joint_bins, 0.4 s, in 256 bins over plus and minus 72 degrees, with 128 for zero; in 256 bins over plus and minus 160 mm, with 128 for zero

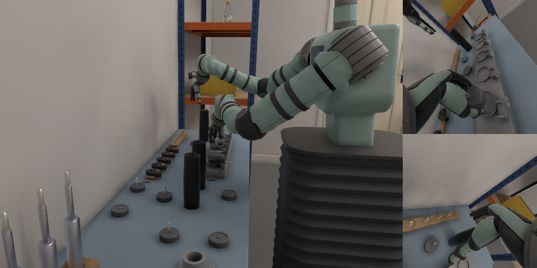R joints 38 48 -7 89 61 -127 109, 542 -468 225, 0 0 -100, 51 -86 0, 81, tips 13 -10 103, 18 89 104, 3 90 105. L joints 57 -2 -61 73 53 -70 37, 410 -201 89, 0 0 -100, -51 86 0, 43, tips 13 -12 105, 18 -67 106, 4 -68 106. Torso joints 286. Base. Camera 287 1020 451, 15 -96 -25, -99 -15 1

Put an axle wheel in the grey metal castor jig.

128 128 128 128 128 128 128 255 128 128 128 128 128 128 128 128 128 129 129 124 126 128 132 129 88 128 128 128 128 128 128 128 128 128 128 128 128 128
